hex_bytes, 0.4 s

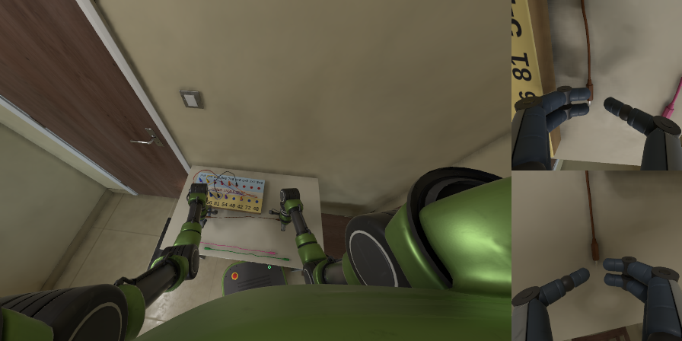R 153 962 285, 2 99 14, 13 -14 98, 17, tips 0 -18 129, 12 16 130, -12 16 131. L -280 971 294, 0 100 3, -14 3 -99, 17, tips 0 18 130, 12 -16 131, -12 -17 131. Base. Camera 1001, 0 84 54, 100 0 0

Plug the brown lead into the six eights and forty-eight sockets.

800800800800800800DD08008008008008008008008008008087E483C7E08007C8DC7800800800800800800800800800800800800
